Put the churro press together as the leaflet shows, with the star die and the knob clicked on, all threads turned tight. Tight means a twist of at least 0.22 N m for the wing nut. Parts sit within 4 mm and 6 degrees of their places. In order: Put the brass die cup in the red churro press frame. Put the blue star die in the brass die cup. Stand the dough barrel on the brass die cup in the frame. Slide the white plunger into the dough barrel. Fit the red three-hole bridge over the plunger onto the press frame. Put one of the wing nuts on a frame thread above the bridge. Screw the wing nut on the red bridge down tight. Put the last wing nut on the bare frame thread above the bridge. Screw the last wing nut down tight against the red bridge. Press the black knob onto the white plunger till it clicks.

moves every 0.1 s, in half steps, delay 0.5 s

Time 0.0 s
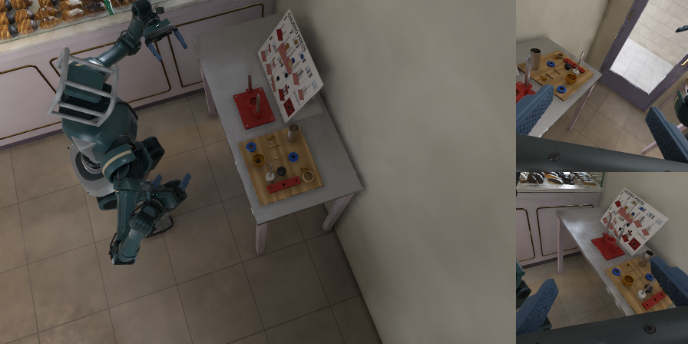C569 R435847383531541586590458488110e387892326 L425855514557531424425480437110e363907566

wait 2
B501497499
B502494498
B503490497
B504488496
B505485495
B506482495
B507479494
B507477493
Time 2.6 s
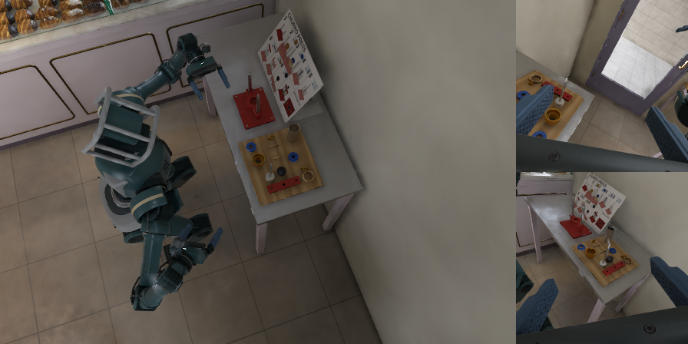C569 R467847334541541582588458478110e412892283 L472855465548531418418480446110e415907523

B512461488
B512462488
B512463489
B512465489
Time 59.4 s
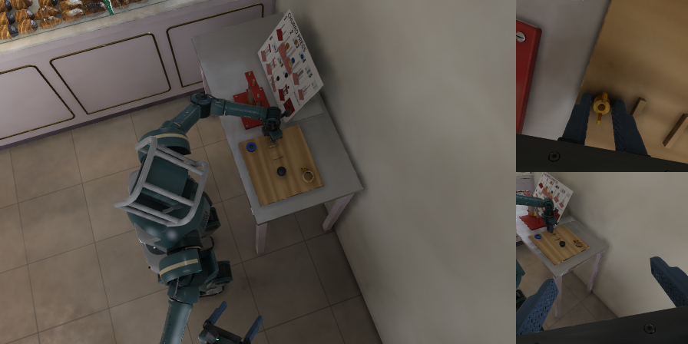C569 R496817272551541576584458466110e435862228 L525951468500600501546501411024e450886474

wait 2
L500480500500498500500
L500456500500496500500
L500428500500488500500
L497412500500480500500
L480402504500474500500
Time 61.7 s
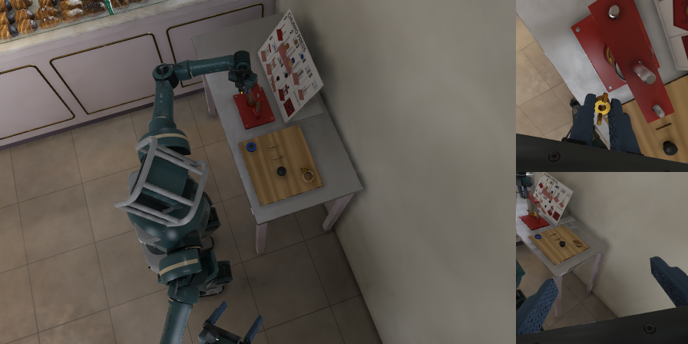C569 R496817272551541576584458466110e435862228 L493899509501600499595499469017e420857489

L510500504500498500500
hold
hold
L504500511
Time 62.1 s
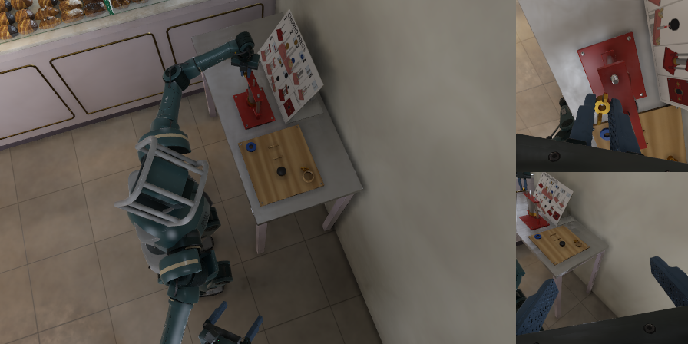C569 R496817272551541576584458466110e435862228 L498896518500600499598500482017e431861488

L504502522
L504508520499500502500
L502512510
L502514504
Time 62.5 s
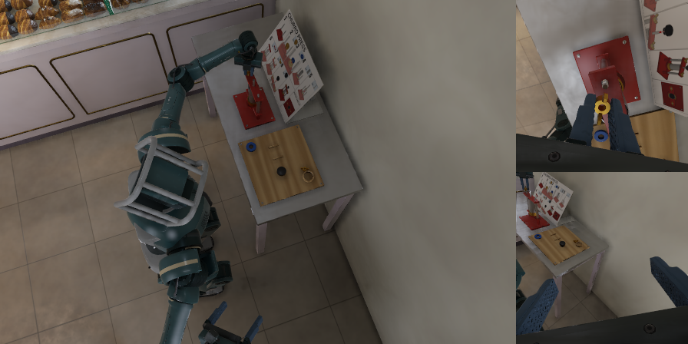C569 R496817272551541576584458466110e435862228 L499896519500600499599500483017e433861488

L500516503
L499518502
L500520500
L500512500
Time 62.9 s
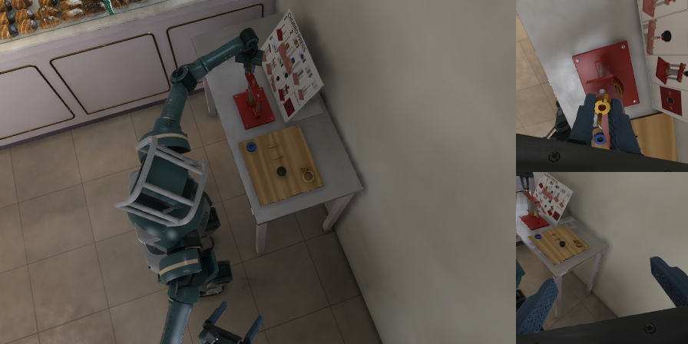C569 R496817272551541576584458466110e435862228 L500898522500600499598500483017e436861487

hold
hold
L500502500500544500500
L500502500500590500500
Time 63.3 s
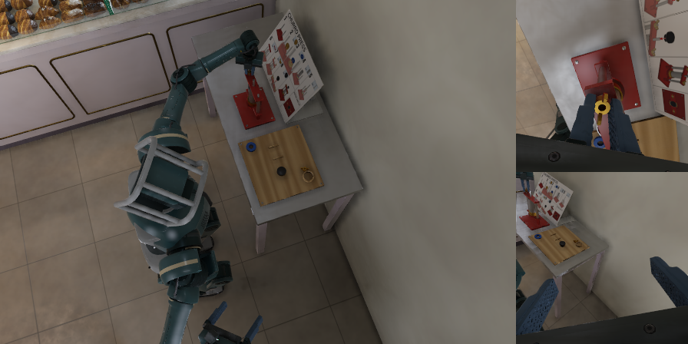C569 R496817272551541576584458466110e435862228 L500901522500600499598500483017e435862487

L501502498500610500500
L501502498498612499500
L501502498498612499500
L501502498498614499500
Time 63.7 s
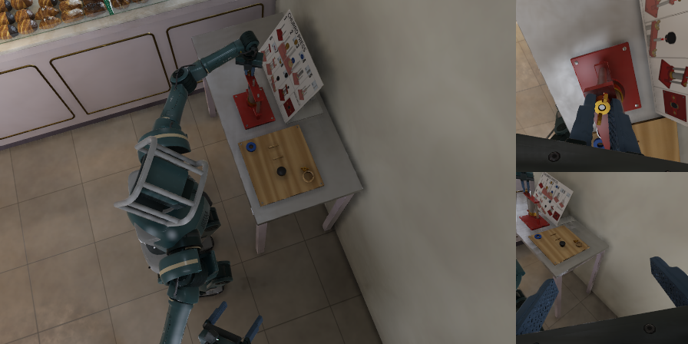C569 R496817272551541576584458466110e435862228 L500902522499600499593500462017e435862487

L501502498498612499500
L501504498498612499500
L501504498497612500500
L501504498497614500500
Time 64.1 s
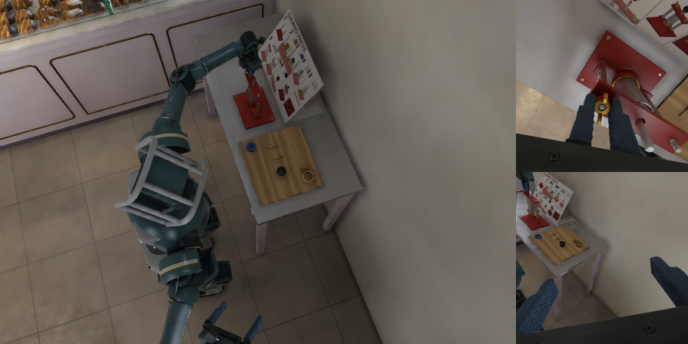C569 R496817272551541576584458466110e435862228 L500902522499600500546500411017e435861488

L500504497497612500500
L500504497497604500510
L500504497497566500508
L501502498498526499500
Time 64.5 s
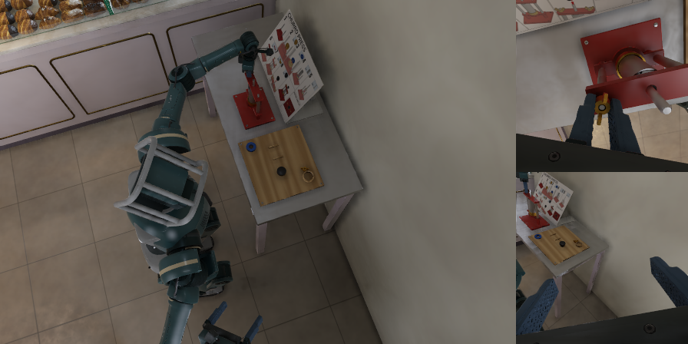C569 R496817272551541576584458466110e435862228 L500902523499600500457500410017e434860488

hold
L500496500500500500513
L502488501
L503480505500498500500
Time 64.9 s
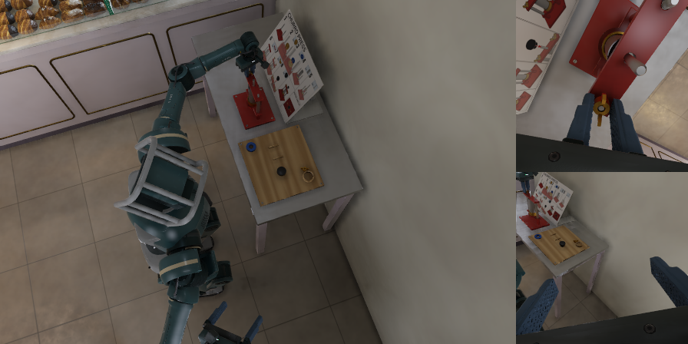C569 R496817272551541576584458466110e435862228 L500902522499600499415499448025e434859488

L503484524500488500500
L503494542500478500500
L509502545500472500500
L516502536500470500500
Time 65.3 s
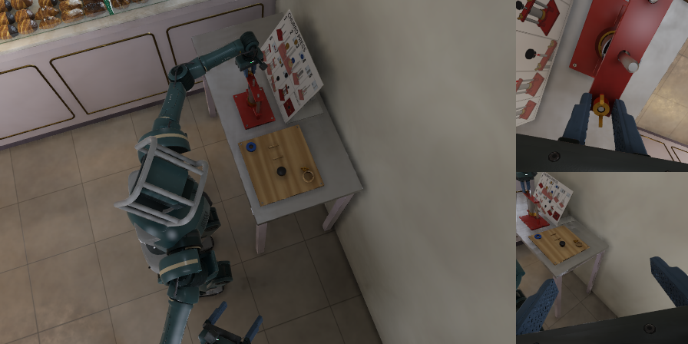C569 R496817272551541576584458466110e435862228 L500901522500600499413500450035e434859488

L528500517500470500500
L534500498502472501500
L534500479503472500500
L528500468501472498500
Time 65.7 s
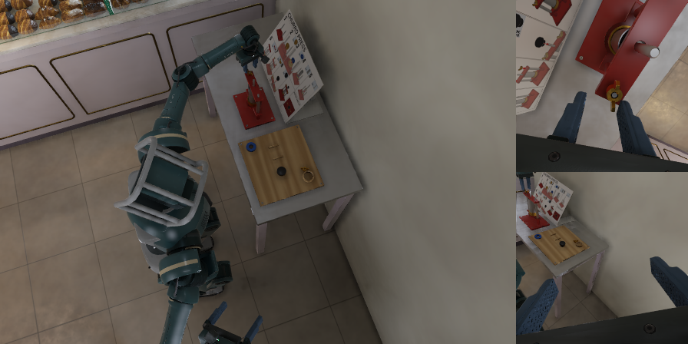C569 R496817272551541576584458466110e435862228 L502899530500600499423499437038e440858487

L513500461501472498500
L493500465500472500500
L473500476500470500500
L460500488500470500500
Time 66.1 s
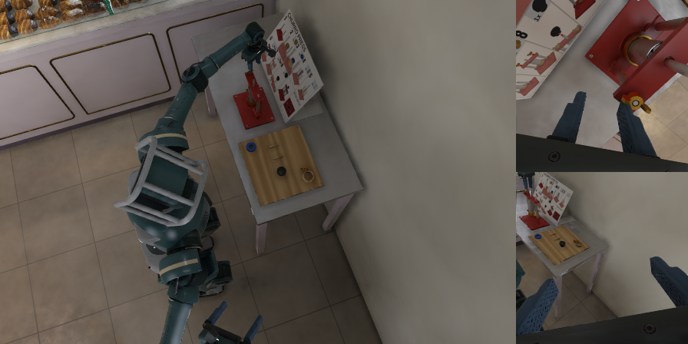C569 R496817272551541576584458466110e435862228 L507899530499600499436499424038e447857485

L454498507500472500500
L453498523499472502500
L460500534499472502500
L474500539499472502500
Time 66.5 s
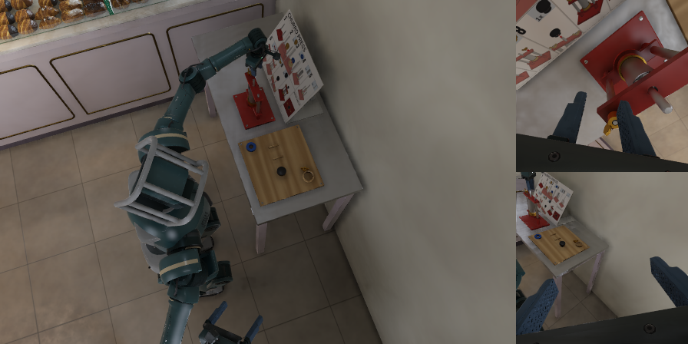C569 R496817272551541576584458466110e435862228 L506899523500600500453500412038e442859487

L498502536500472500500
L517502529500472500500
L532502515502472501500
L541502502503472500500
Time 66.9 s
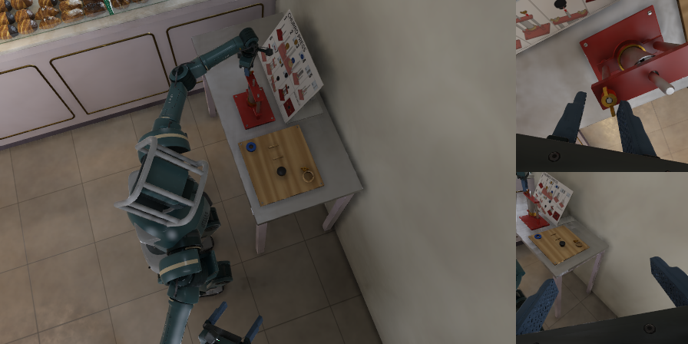C569 R496817272551541576584458466110e435862228 L498899527500600499472499404038e434858488

L539502486503472500500
L531500474500472500500
L509500468500472500500
L490500462501472498500
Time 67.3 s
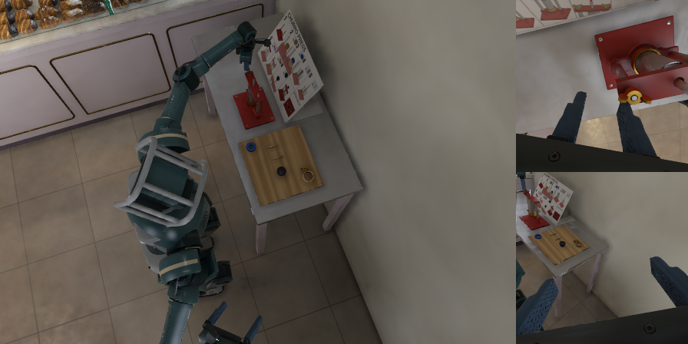C569 R496817272551541576584458466110e435862228 L499900532499600498493498400038e441858487

L468498469500472500500
L455498479500470500500
L449498495500470500500
L451498507499472502500
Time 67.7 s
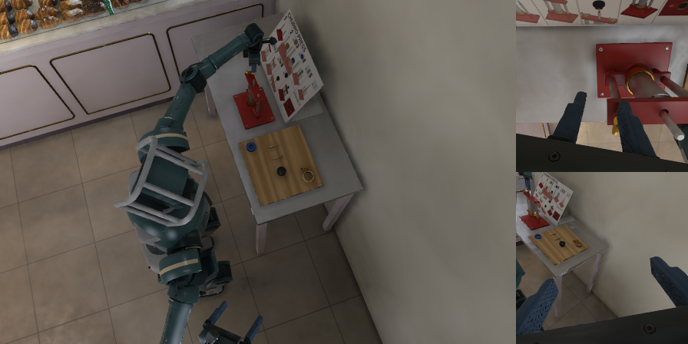C569 R496817272551541576584458466110e435862228 L504900527499600499516499401038e444859486

L466500521499472502500
L483502528500472500500
L502502534500472500500
L521502534500472500500
